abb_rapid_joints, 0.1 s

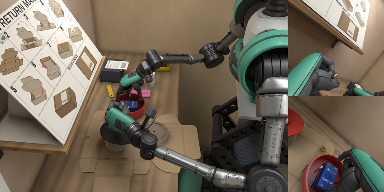R joints 29 14 -42 100 7 -77 35, 505 -18 76, 1 0 -100, 98 17 1, 59, tips 15 -3 124, 15 97 125, 6 43 74, -10 40 66, -21 39 59. L joints -7 43 -2 109 128 -26 -13, 480 184 224, 22 -96 -17, -95 -18 -25, 0, tips 9 -38 125, 20 -38 72, 6 -37 71, -9 -37 59, -22 -38 55. Torso joints 319. Base. Camera 238 883 839, 17 -76 -62, -98 -22 0
T_ROB_R: MoveAbsJ [28.8,14.0,-42.4,99.5,6.8,-77.1,35.2], vmax, fine, tool0;
T_ROB_R: g_MoveTo 58.6;
T_ROB_R: Set_thumb [14.5,-3.5,124.2];
T_ROB_R: Set_index [14.7,97.2,125.5];
T_ROB_R: Set_middle [6.2,43.2,74.0];
T_ROB_R: Set_ring [-9.8,40.2,65.5];
T_ROB_R: Set_little [-21.0,39.1,59.3];
T_ROB_L: MoveAbsJ [-6.9,43.4,-2.5,109.2,128.4,-26.4,-13.4], vmax, fine, tool0;
T_ROB_L: g_MoveTo 0.0;
T_ROB_L: Set_thumb [9.1,-37.7,124.9];
T_ROB_L: Set_index [19.8,-38.2,71.9];
T_ROB_L: Set_middle [5.7,-37.0,70.8];
T_ROB_L: Set_ring [-9.5,-37.2,58.7];
T_ROB_L: Set_little [-22.0,-37.6,54.7];
Set_torso [319.3];
Set_base [0.0,0.0,0.0];

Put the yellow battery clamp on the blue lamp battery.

T_ROB_R: MoveAbsJ [30.5,15.3,-40.9,99.0,10.4,-76.6,31.6], vmax, fine, tool0;
T_ROB_R: g_MoveTo 45.7;
T_ROB_R: Set_thumb [15.0,6.4,121.2];
T_ROB_R: Set_index [15.2,87.4,121.0];
T_ROB_R: Set_middle [6.2,43.2,74.2];
T_ROB_R: Set_ring [-9.8,40.4,66.0];
T_ROB_R: Set_little [-20.7,39.2,59.5];
T_ROB_L: MoveAbsJ [-6.9,43.5,-2.6,109.3,128.3,-26.3,-13.3], vmax, fine, tool0;
T_ROB_L: Set_thumb [8.8,-58.5,118.2];
T_ROB_L: Set_index [19.5,-35.0,71.9];
T_ROB_L: Set_middle [6.3,-33.3,69.5];
T_ROB_L: Set_ring [-9.5,-37.2,58.5];
T_ROB_L: Set_little [-21.8,-37.6,54.8];
